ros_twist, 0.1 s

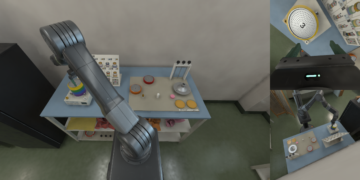R 514 431 974, 0 0 -100, 81 -59 0, 105. Base. Head 1 49. Camera -91 4 1571, 65 1 -76, 2 -100 0

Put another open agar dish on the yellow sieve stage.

twist: {linear: {x: -0.022, y: -0.229, z: -0.040}, angular: {x: 0.01, y: 0.00, z: -0.06}}
gripper: {position: 0.104}
cmd_vel: {linear: {x: 0.000, y: 0.000}, angular: {z: 0.00}}
head: {pan: 0.00, tilt: 0.00}
